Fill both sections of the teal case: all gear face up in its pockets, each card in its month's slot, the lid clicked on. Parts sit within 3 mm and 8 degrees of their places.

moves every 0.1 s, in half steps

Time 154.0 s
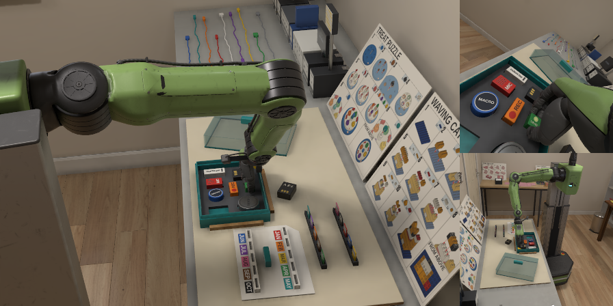C533 R499732569500600502486498599019t515528624i523562625m506562625r490543556e514627499

hold
hold
hold
hold
R500500500t500508498i500496499m500496498
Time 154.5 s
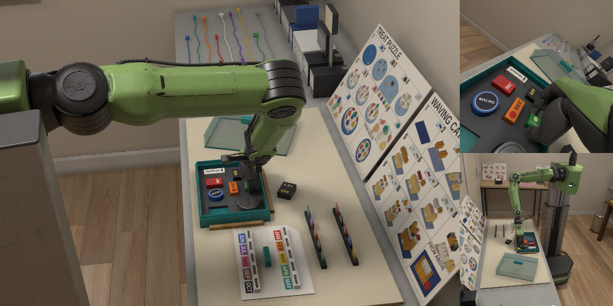C533 R499732568500600502486498599019t516528624i523563625m506562625r490543556e514627499

Rt500501500i500499500m500499500
Rt500499500i500501500m500501500
Rt500498500i500503500m500502500
Rt500497500i500504500m500503500
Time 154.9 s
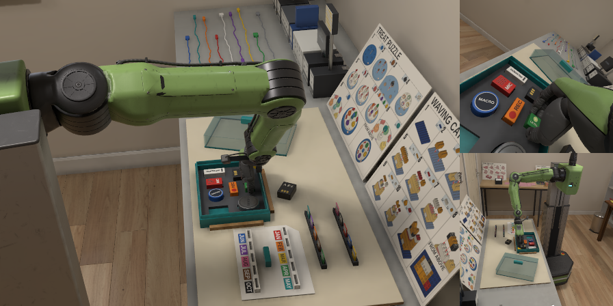C533 R499732569500600502486498599023t516526624i524564625m506564626r490543556e514628499

Rt500494500i500507500m500509500r500499502
Rt500493500r500499505
Rt499493500m500505500r500499505
Rr500499506
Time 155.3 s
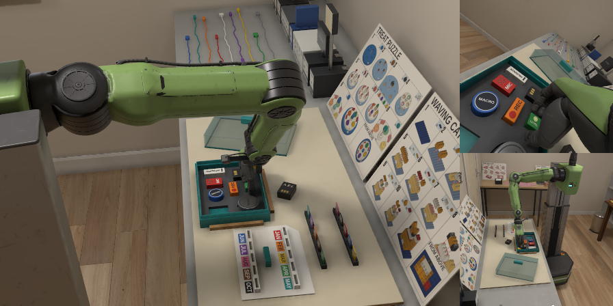C533 R499732568500600502486498599037t515520624i524571625m506571626r490542560e514628499

Rr500499505
Rr500499504
hold
Rt500500501
hold
Rt500501501
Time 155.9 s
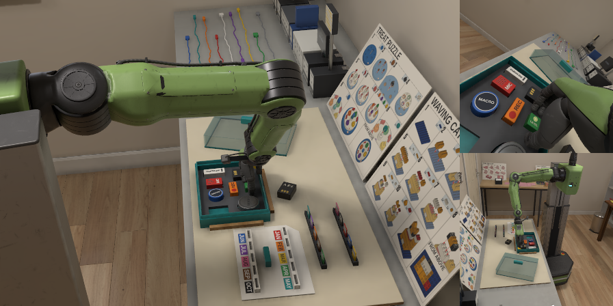C533 R499732568500600502486498599039t515518625i524571625m506572626r490540566e514627499

Rt500501500
Rt500502500
hold
hold
hold
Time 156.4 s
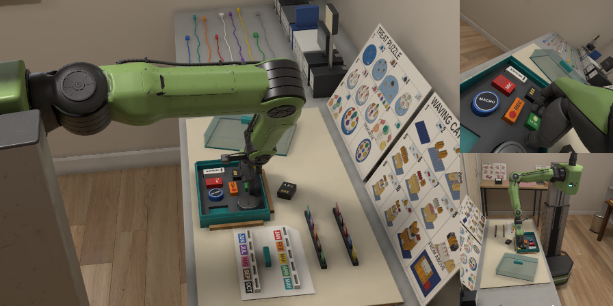C533 R499732568500600502486498599037t515519625i524571625m506572626r490540566e514627499

hold
R500494500t500501499e500494497
R500480500e500480497
R500468500t500502500e500468497
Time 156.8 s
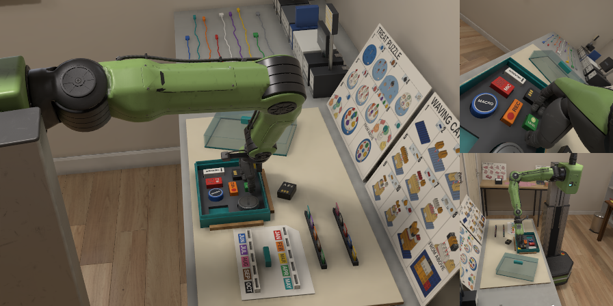C533 R499729569500600502486498599036t515520624i524571625m506572626r490540566e514626499

R499466499e500468497
R499480499e500480497
hold
hold
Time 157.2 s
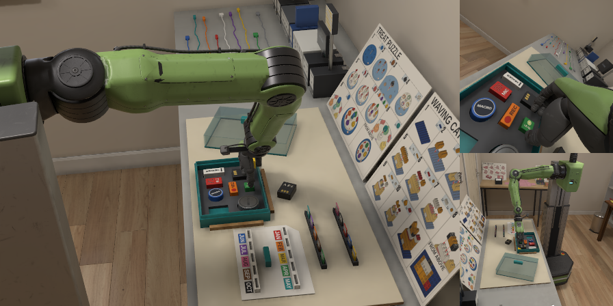C533 R499726568500600502486498599035t515522625i524571625m506572626r490540566e514621499

hold
hold
R522490515500514497500t500499500i500502500m500501500
R546482528499526496500t500491500i500510500m500509500
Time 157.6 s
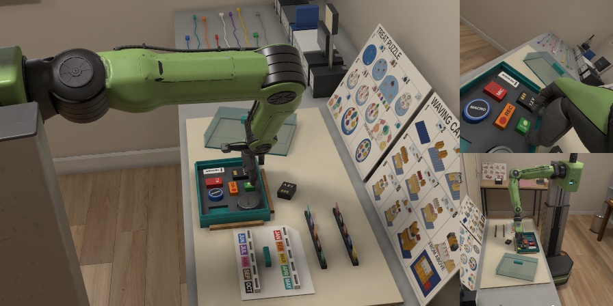C533 R502724570502600502493498600037t515521625i524573625m507573626r490540566e513621500

R555486525499532496500t500489500i500512500m500511500
R552494511499534499500t500491500
R551504495500534500500i500503500
R548510484499534501500
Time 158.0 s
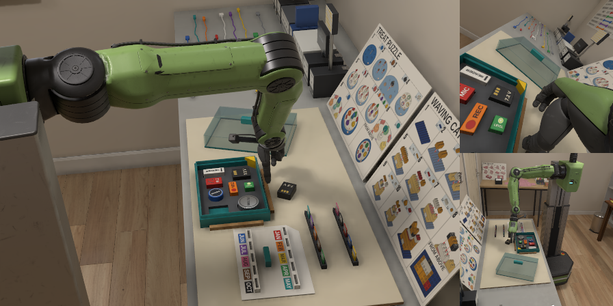C533 R513724572502600500517499599057t515511625i524583625m507583626r490540566e513617504

R544514477500534503500
R541514474500534503500
R536514474500528503500
R527510479499520501500
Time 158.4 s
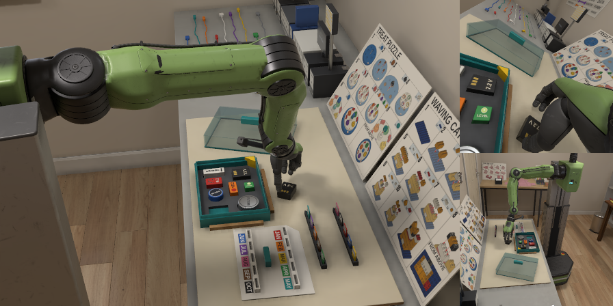C533 R522727566500600500538500593057t515511625i524583626m507583626r490540566e513618503

R516504488500512500500
R506502494
R501500499500502500500
hold
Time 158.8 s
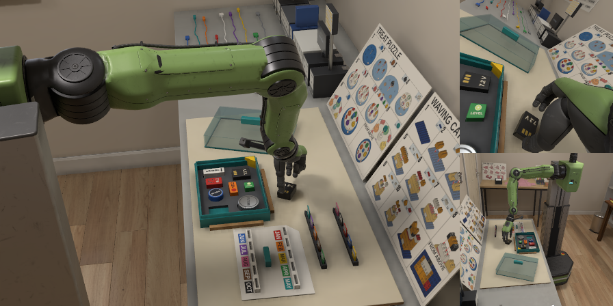C533 R523728565500600500542500591057t515511625i524583626m507583626r490540566e513618503

hold
R499500499
hold
R497500497500502500500
R496500499
R496500499500502500500
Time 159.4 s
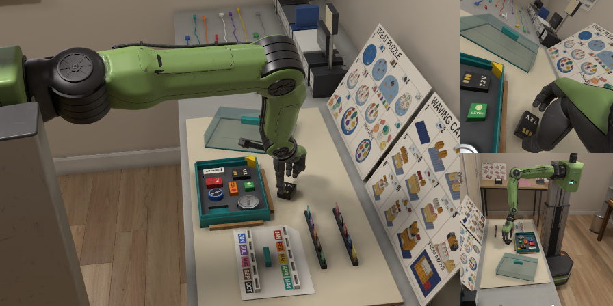C533 R523728565500600500543500590057t515511625i524583626m507583626r490540566e513618503

hold
hold
hold
R500504500
R500514500e500516500
